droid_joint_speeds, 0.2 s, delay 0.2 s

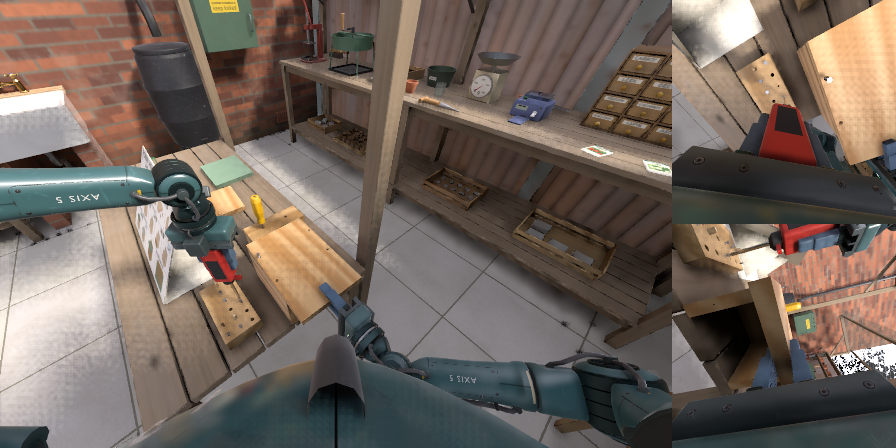R joints 29 33 -89 103 -79 -43 26, 404 24 129, 77 63 0, 0 0 100, 18. L joints 100 54 -115 108 -89 72 -127, 431 251 201, -1 -1 -100, 1 -100 1, 42. Torso joints 479. Base. Head 0 44. Camera 112 0 630, 72 0 -70, 0 -100 0

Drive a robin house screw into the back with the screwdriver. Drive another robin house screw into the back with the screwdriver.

[0.00, 0.00, 0.00, 0.00, 0.00, 0.00, 0.00, 1.00, -0.01, -0.01, 0.00, -0.01, -0.01, -0.01, 0.00, 0.71, 0.000, 0.000, 0.000, 0.00, 0.00, 0.00]
